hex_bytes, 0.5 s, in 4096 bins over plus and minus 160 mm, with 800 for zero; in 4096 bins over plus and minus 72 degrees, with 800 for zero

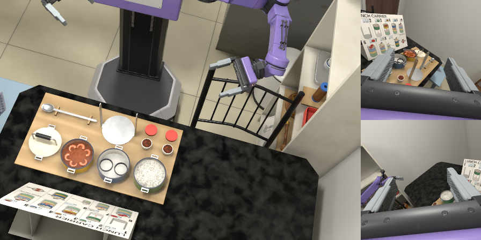R -172 1090 874, 70 9 -71, -70 23 -67, 94. L 288 1289 784, -94 13 -30, -32 -15 93, 94. Base. Camera 2426, 11 89 44, 99 -12 0

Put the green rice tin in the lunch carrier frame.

800800800800800800000800800800800800800000CD780480F
